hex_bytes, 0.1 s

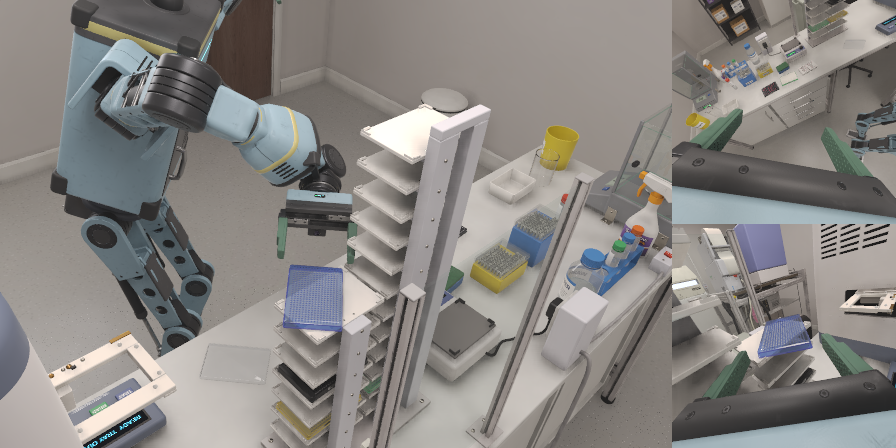R 23 650 778, -1 13 -99, -100 0 1, 100. L -53 519 1685, 46 63 -62, -88 44 -20, 110. Camera 1022, 5 60 80, 100 -8 0

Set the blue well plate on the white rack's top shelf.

7FC801837800800800173800800800800800800000
